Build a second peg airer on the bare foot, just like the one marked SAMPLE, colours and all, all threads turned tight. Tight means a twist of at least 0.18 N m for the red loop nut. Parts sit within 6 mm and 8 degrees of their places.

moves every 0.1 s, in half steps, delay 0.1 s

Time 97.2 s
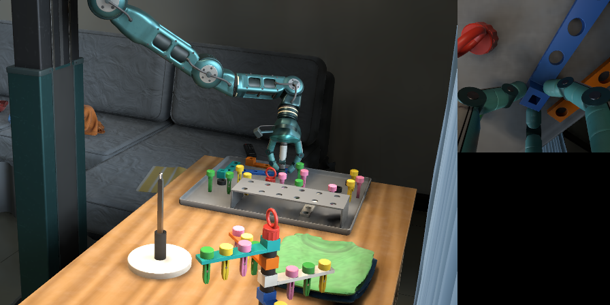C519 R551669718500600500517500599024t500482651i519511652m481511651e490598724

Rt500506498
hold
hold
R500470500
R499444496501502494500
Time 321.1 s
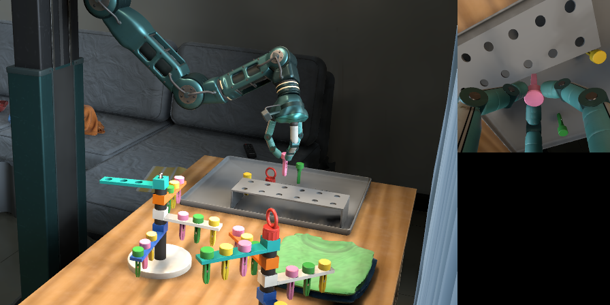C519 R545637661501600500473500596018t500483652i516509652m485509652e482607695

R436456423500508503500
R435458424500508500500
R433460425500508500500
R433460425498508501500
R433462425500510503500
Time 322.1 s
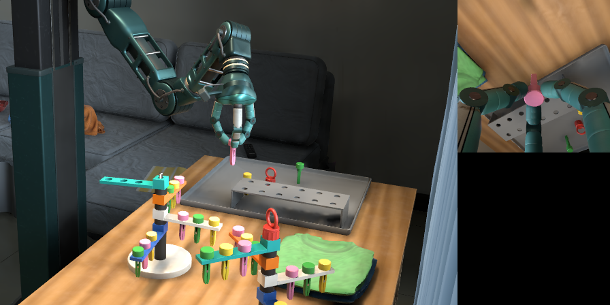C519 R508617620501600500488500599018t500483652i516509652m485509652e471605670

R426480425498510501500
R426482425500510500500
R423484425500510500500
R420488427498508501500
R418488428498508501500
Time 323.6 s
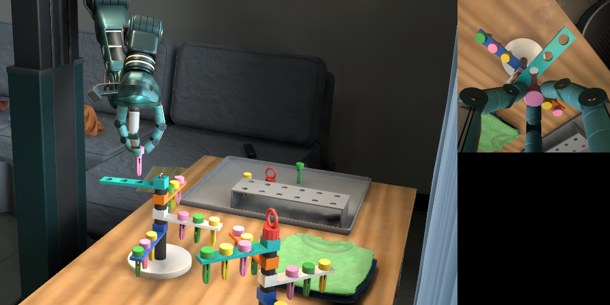C519 R460610578501600500507500600018t500483652i516509652m485509652e445595643

hold
R500512500501500502500
R501524502
R501528502
R502528499
R500534500
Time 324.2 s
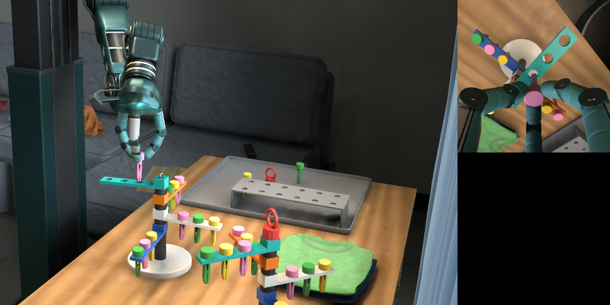C519 R460614578500600500507500600018t500483652i516509652m485509652e445597645

R500544500
R500546500
R500542500
R500526500
hold
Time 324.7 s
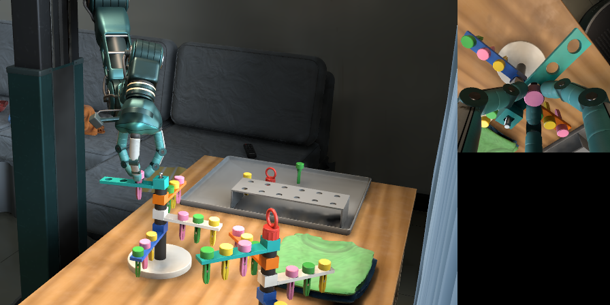C519 R460625578500600500507500600018t500483652i516509652m485509652e443602648

hold
R500502500t500505498i493496497m507496497
Rt500502499i498498499m502499499
Rt500499500i501500500m499500500
Rt500499500i501501500m499501500
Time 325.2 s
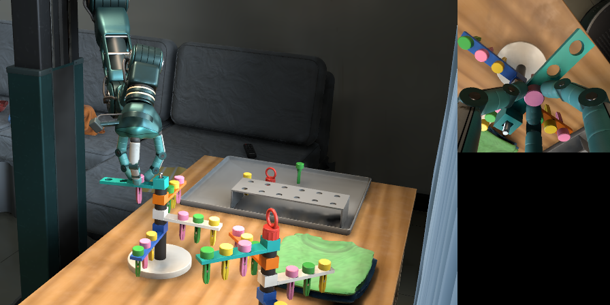C519 R460626578500600500507500600019t500483652i516509652m485509652e443603649

R501498502t500498500i501501500m498501500
R501490502t500498499i502501499m497501500
R500470500t500494500i505503500m494503500
R505454504t500493500m494503500
R527464530500494500500t500495501
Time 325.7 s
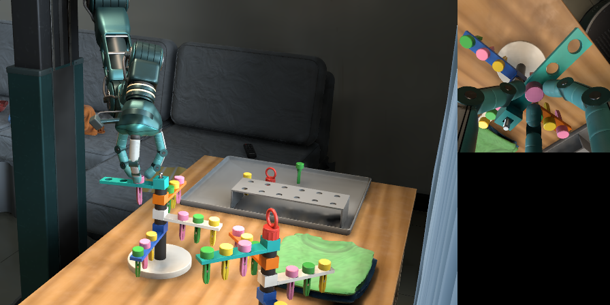C519 R460623578500600500507500600026t500479652i519511652m482511652e443602648

R549484558500486500500
R562508579501480502500t500499500
R565518586501480502500t500499500
R562524589500480500500
R557524589500480500500
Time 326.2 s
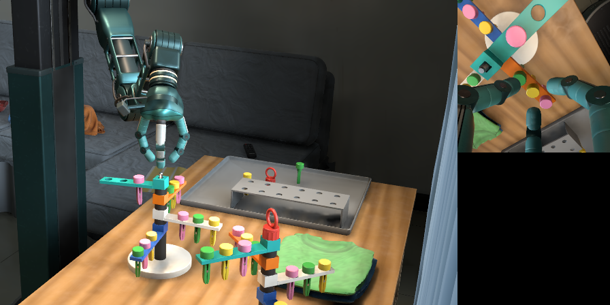C519 R473620594499600500494500600036t500474652i522513652m477513652e450607655

R556524591502478499500
R554524592502478499500
R552526593503476500500i501500500
R552528593503476500500
R551528594502476499500
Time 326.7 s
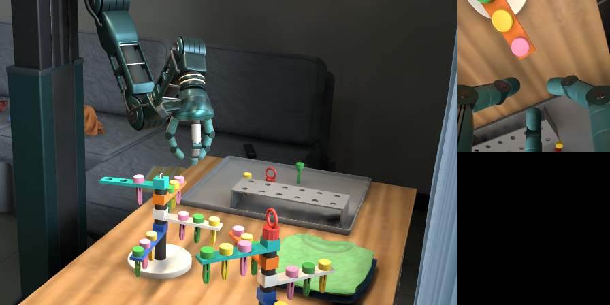C519 R488627618500600499474500597036t500473652i523513652m477513652e454617671

R550530592500474500500
R550530592500474500500
R551530591502472499500
R553530590502472499500
R553532590502472499500
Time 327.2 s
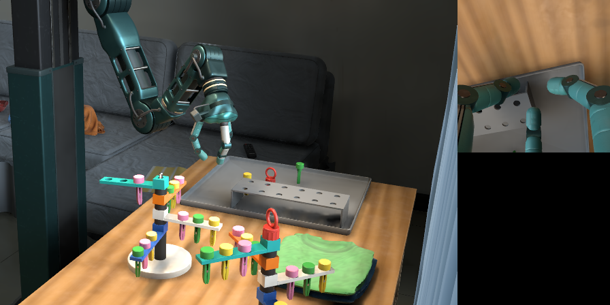C519 R501635643500600499452501588037t500473652i523513652m477513652e455623687

R555532589502472499500
R555532589502472499500
R555532589502472499500
R552532588502472499500
R542526576502476499500
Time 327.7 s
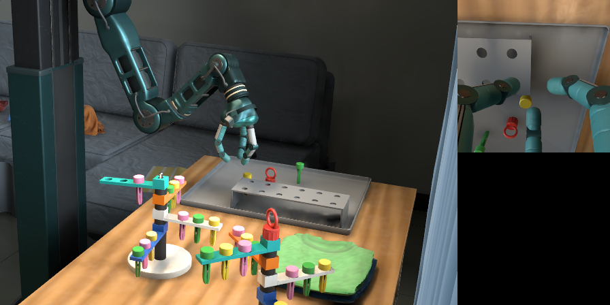C519 R516643667500600500431500572037t500473652i523513652m477513652e455626698

R531520559500482500500
R516510533500490500500
R505502511
hold
hold
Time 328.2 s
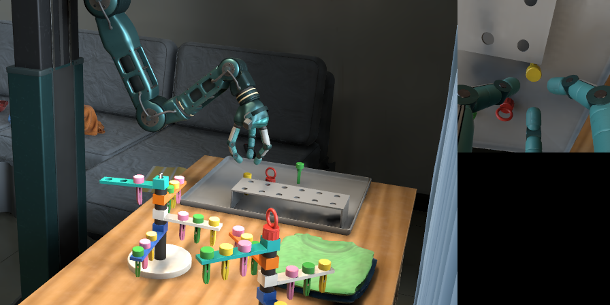C519 R523648680500600500421500562037t500473652i523513652m477513652e456626703

R499522498
R499544498
R500554500
R500548500
R500532500
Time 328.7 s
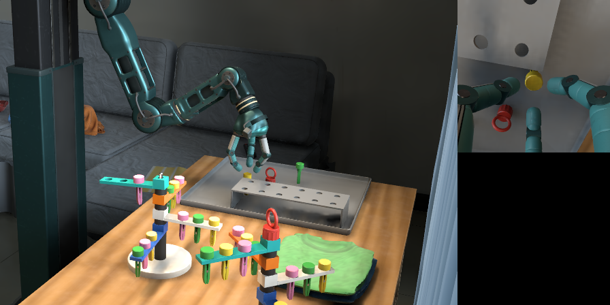C519 R523655679500600500421500562037t500473652i523513652m477513652e452628704

hold
hold
hold
Rt500505500i496498500m503498500
hold
Rt500505500i496498500
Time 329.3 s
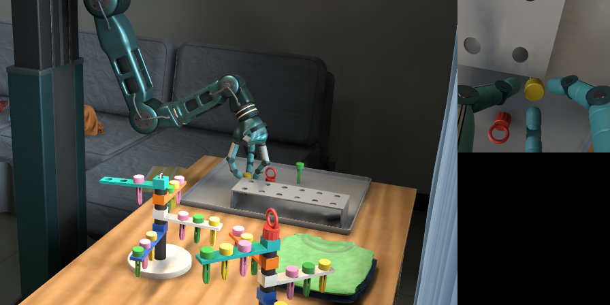C519 R523659679500600500421500562033t500476652i522512652m479512652e451628704

Rt500505500i496498500m503498500
Rt500505500i496498500m503498500
Rt500499500i501500500
Rt500499500m503498501
Rm503498501
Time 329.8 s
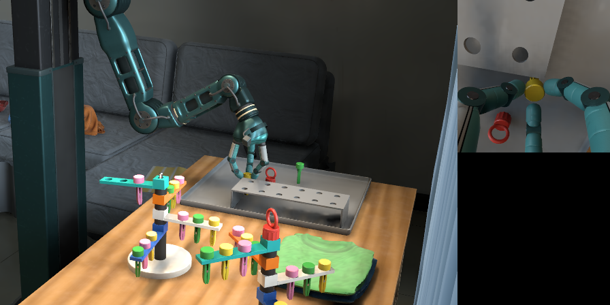C519 R523659679500600500421500562026t500479653i519511653m483510652e451628704

Rm504498500
Rm505497500
Rm505497500
Rm505497500
Rm505497500
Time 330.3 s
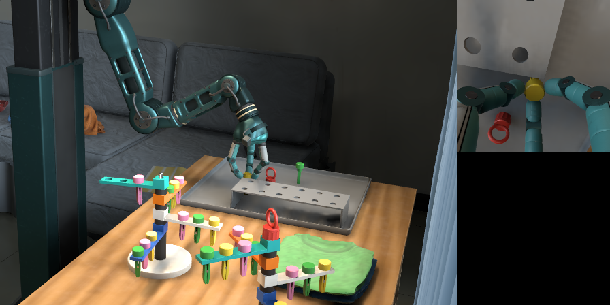C519 R523659679500600500421500562022t500479653i520512652m489507653e451628704

Rm505497500
Rm505497500
Rt500503499i497498499m503498498
Rt500506497i493496497m505497495
Rt500505498i495497498m504498496
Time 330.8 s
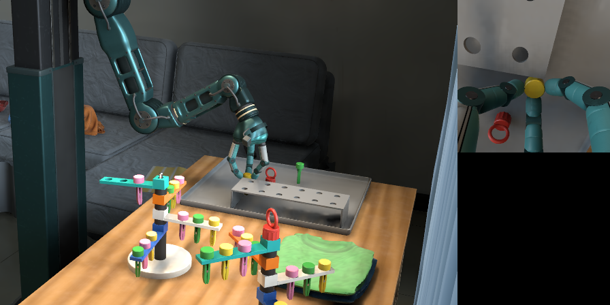C519 R523659679500600500421500562017t500480652i520511652m494504653e451628704

Ri494497498m504498497
Rt500505498i493496497m505497497
hold
hold
R503484515
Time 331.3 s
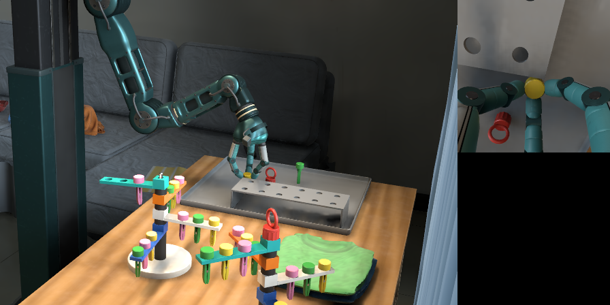C519 R523659679500600500421500562015t500481652i519511652m494503651e451628704

R508462529
R508434521
R506414501500502500500
R497416462502510499500t500506498i492496497
R492430427503516498500t500507497i491495496m506496496
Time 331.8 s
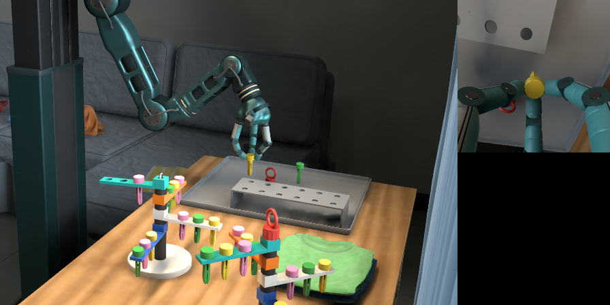C519 R524644682501600500422501563015t500481652i519511652m494503651e457626704

R485444407502518496500t500506498i492496497m505497498
R481448402502518496500t500505498i493497497
R477452403502520496500i493497497
R472456404500520497500i493497497
R465460404500520497500
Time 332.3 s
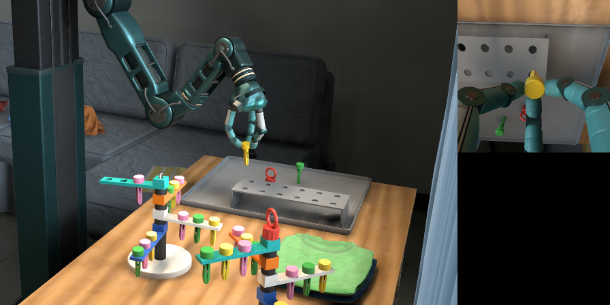C519 R520629658505600502435502576015t500481652i518511652m494503652e464620692

R460460403499520496500
R455464404499520496500
R450466408499520496500
R447470410499520496500
R441472412498520497500
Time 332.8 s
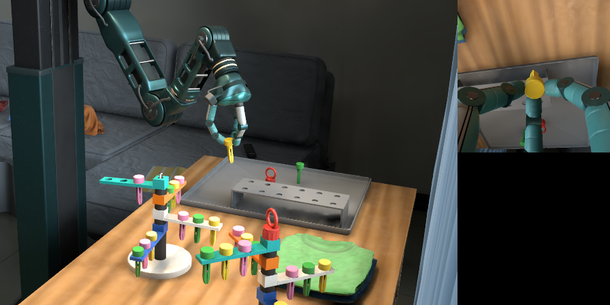C519 R508619632509600501450504586015t500481652i518511652m494503652e463614676

R436476415498520497500i492497497m504498498
R432478416499520496500
R427480420499520496500
R422482423498520497500
R418486428496520495500i492497497
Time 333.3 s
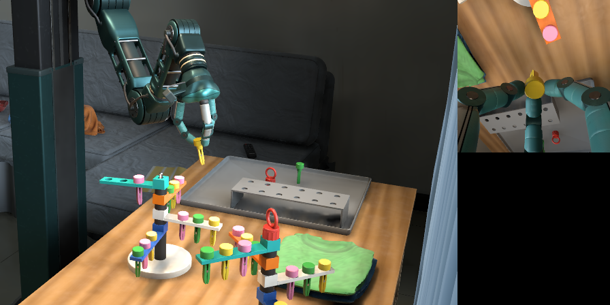C519 R490613610513599498467506594015t500481652i518511652m494503652e456610662

R416488432496520495500i492497497
R413490435498520497500i492497497
R408492438496520498500i492497497
R406494442496520498500i492497497
R406496449498518497500i492497497
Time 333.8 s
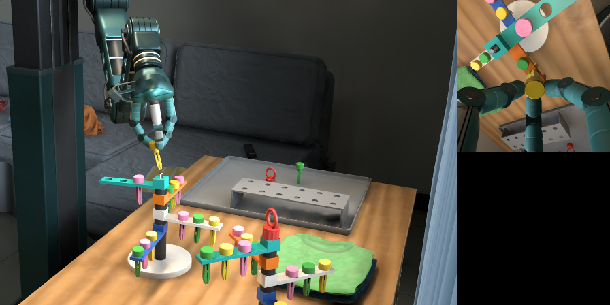C519 R466611592515599493485509598015t500481652i518511652m494503652e443607653

R419496460498516497500i492497497
R437498471497512500500i492497497
R467500485i492497497
R489500495498502501500i492497497
Ri492497497
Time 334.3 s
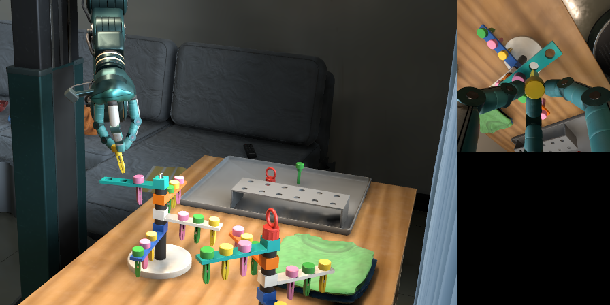C519 R450610584516598490495511599015t500481652i518511652m494503652e433606649

Ri492497497
R501502502498500501500i492497497
R504504502494502509500i492497497
R510508503490504517500i492497496
R511518502492502513500i492497496
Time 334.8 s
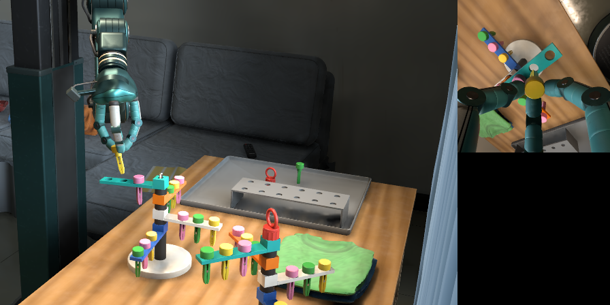C519 R451611584512598487496514599015t500481652i518511652m494503652e434607650

R509530499i492497496
R506538495i492498497
R506542495i492498497
R508548497i492498497
R509548496i492498497
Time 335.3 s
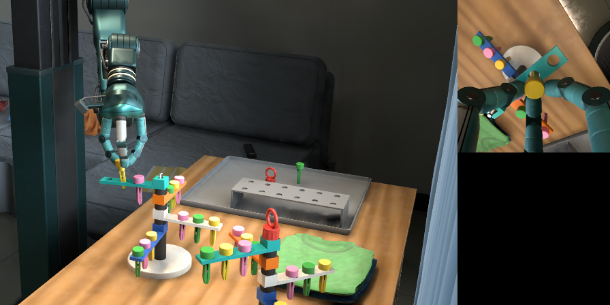C519 R453620583508599485496516599015t500481652i518511651m494503652e436611655

R506532498i492498497
Ri492498497
Ri492498497
Ri492498497
R500500500t500504498i494498498m503498498
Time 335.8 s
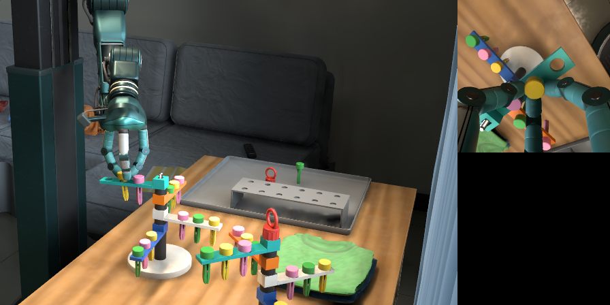C519 R454625583508599485496516599015t500481652i518511651m494503652e436614658

R500502500t500501499i498499499m501499499
Rt500499500i501500500m499500500
Rt500499500i501501500m499501500
Rt500498500i501501500m498501500
R500496500t500498500i502501500m497501500
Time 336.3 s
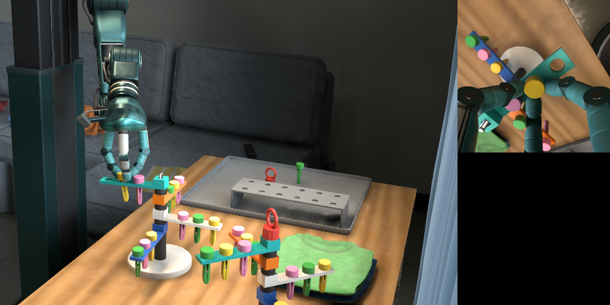C519 R454626583508599485496516599018t500479652i520512652m493504652e436614658

R500488500t500495500i505503500m493504500
R498468501t500494500i506504500m487507500
R502454506t500496500i504502500m486508500
R537464513503498500500i501500501m490506501
R576488524i498499501
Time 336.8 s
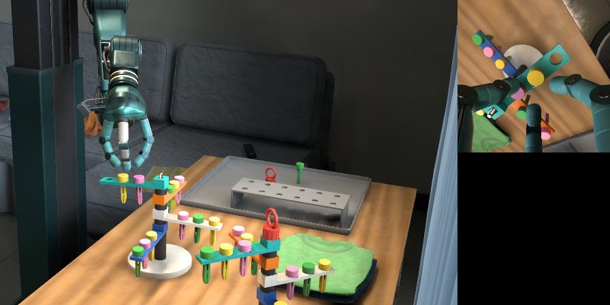C519 R454619583508598484496516599036t500473652i526515652m480511652e436612655

R601506530504496499500
R607516536504494499500i498499500
R605520540504494499500
R601522543504496499500
R598520547504496499500
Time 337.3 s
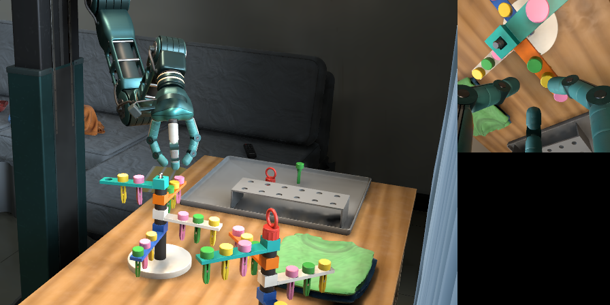C519 R481622592508599489492512599037t500473652i524514653m477513653e449610659

R599520552504494499500
R598520557503494500500
R593520561503496500500
R590520566503496500500
R586520568503494500500
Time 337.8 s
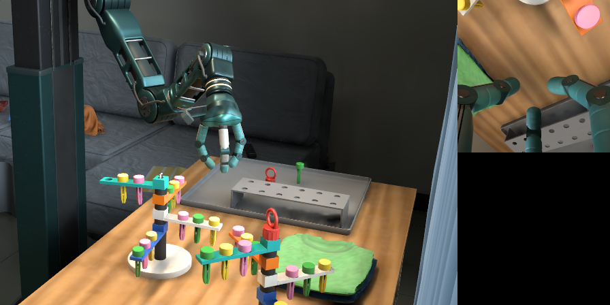C519 R507627607508599493487508599037t500473652i523514653m477513653e462610667

R584520572503494500500
R581520575504496502500
R577520580504496502500
R573518583503496500500
R569520588503494500500
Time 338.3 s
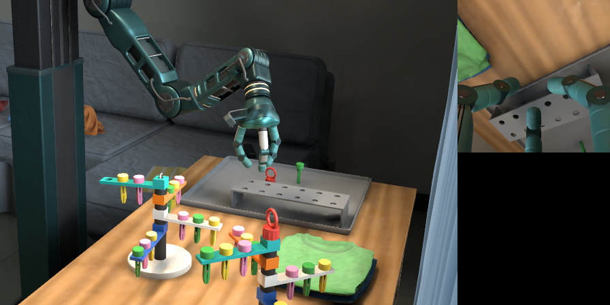C519 R529633628507600496483505598037t500473652i523514653m477513653e472608677

R565520589504494502500
R561520591
R558518594501496502500
R555520596502494503500
R550520600
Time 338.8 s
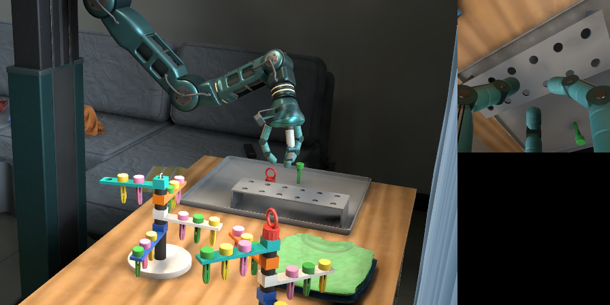C519 R545638652505600498478503598037t500473652i523514653m477513653e480607689

R544520602501496502500
R541518604501494502500
R536518605502494503500
R533520607502496503500
R529520608501496502500
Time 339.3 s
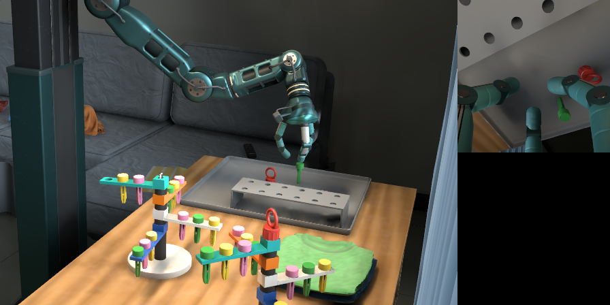C519 R556643680502600500474501597037t500473652i523514653m477513653e487603703

R522518605501496502500
R519516590501496502500
R514512571501496502500
R508506539
R502500513500500500500
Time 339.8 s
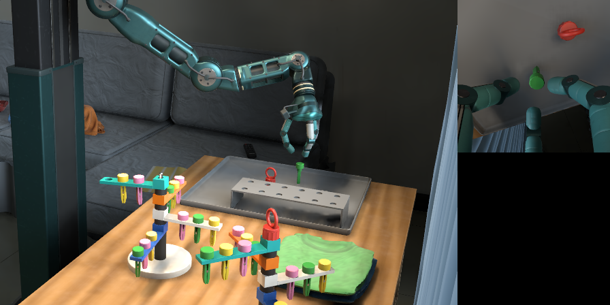C519 R562648703500600500471500596037t500473652i523514653m477513653e491598715

hold
R499500498
R499504498
R500522500
R498544501
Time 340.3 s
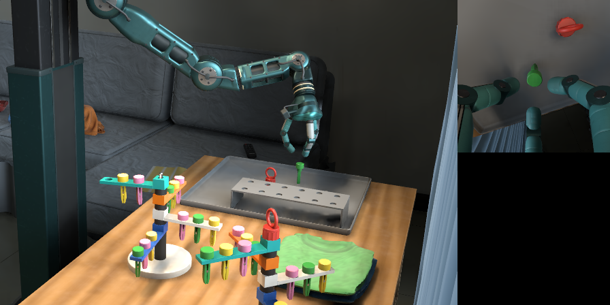C519 R562648704500600500471500596037t500473652i523514653m477513653e491598716

R498552501
R498548501
R500530500
hold
hold
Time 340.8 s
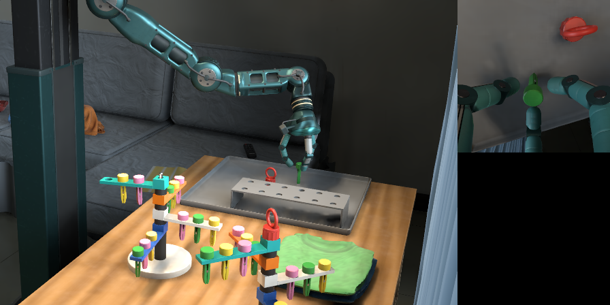C519 R561659704500600500471500596037t500473652i523514653m477513653e490599716

hold
Rt500502500i497498500m503498500
Rt500504500i495497500m505497500
hold
Rt500504501i495497500m505497500
Rt500504501i495497500m505497500
